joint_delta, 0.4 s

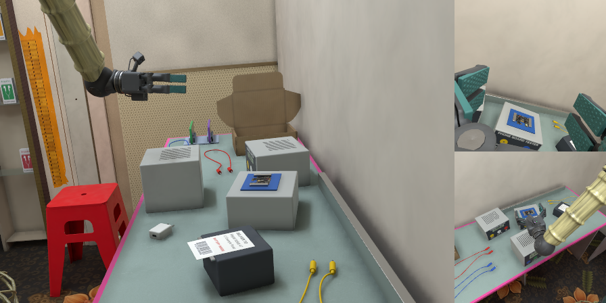R joints 152 4 38 127 -118 -90 -46, 701 -94 1098, 83 -55 -7, -53 -83 15, 112. Torso joints 485. Base. Camera 442 -1300 1244, 29 92 -27, 94 -32 -8

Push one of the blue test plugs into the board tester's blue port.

R500502498502497501501500 B479499562
